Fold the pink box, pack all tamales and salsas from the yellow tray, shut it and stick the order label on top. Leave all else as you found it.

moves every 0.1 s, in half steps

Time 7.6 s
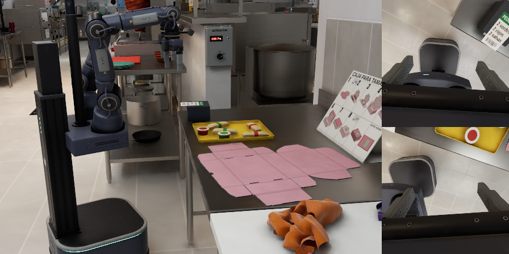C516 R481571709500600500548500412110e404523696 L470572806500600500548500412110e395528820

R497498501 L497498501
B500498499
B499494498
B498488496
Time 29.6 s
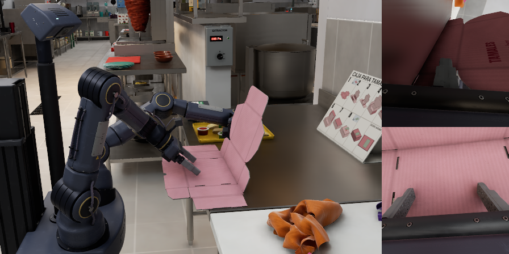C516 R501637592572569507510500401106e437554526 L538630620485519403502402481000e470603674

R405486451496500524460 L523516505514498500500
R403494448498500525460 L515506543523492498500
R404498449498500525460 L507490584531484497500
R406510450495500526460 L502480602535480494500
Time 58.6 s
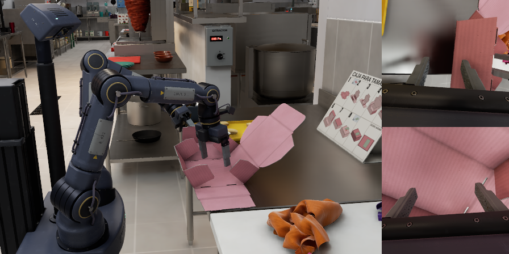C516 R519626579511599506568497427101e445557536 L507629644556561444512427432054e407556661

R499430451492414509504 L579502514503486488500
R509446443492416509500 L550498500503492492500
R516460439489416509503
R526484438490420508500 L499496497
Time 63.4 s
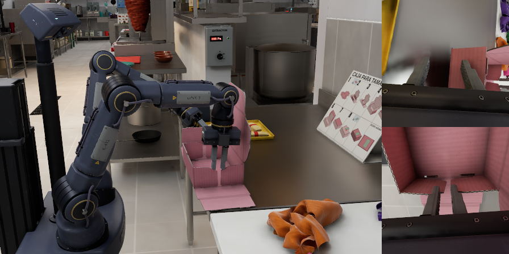C516 R519626558491600498598509515018e453560528 L518630646563559449512428432054e414557662

R498512499500500500500
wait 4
L516496451489502498505
L532492408479504496492
R500514500 L526482421485504497500
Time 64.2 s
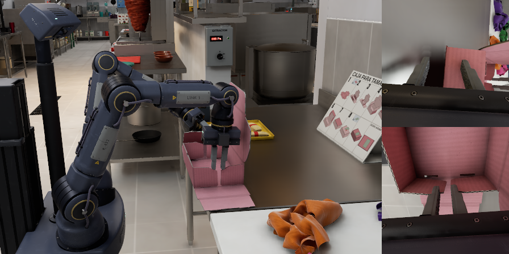C516 R519626558491600498598509515018e453560528 L521629636563554443509423437058e418558662

L512468453
L504462464503500499500
L504466457506500502500
L507474454509500501500
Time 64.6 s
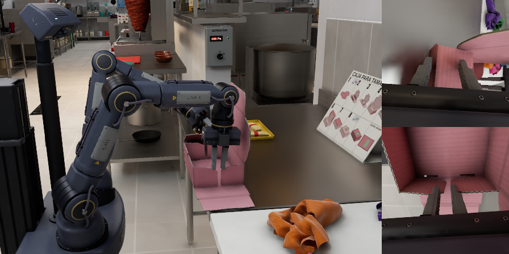C516 R520626558491600498598509515018e453560528 L523622627562554443509423437046e416557660

L507482454512500501500
L504494464517500504500
L502504475524500504500
L500510486530500505500
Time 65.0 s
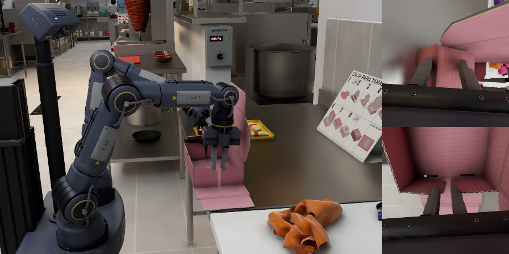C516 R520626558491600498598509515018e453560528 L524621619561562451511432428046e416556658

L499514490534500506500
L501516491536500504500e510492471
L500518493537500505500
L500516493539500507500
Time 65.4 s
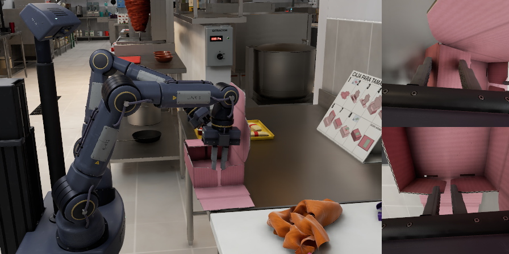C516 R520626558491600498598509515018e453560528 L525623618559573466512450414046e418554652

L501520496541500508500
L501522496542500506500
L499524497540500505500
L499524497537500505500
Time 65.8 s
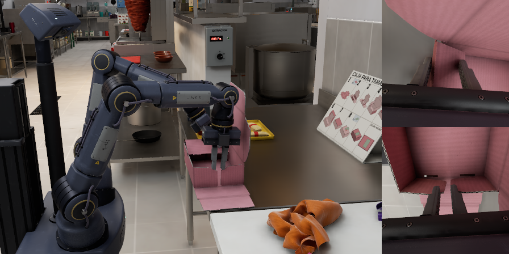C516 R520626558491600498598509515018e453560528 L525628617555583493514482403046e422553644

L498526499536498507493
L493530503524498504500
L489528502509500501491
L486526503
